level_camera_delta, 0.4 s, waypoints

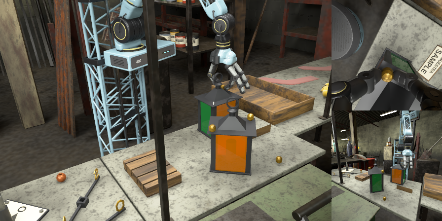R 231 511 1329, 0 100 0, 83 0 -55, 18, tips 0 -21 175, 30 109 169, 0 20 177, -30 109 168. Base. Camera 1486, -3 42 90, 100 6 0

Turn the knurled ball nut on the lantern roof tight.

R500499499500532500503t500499500i500506496m500501500r500506496 B500500500
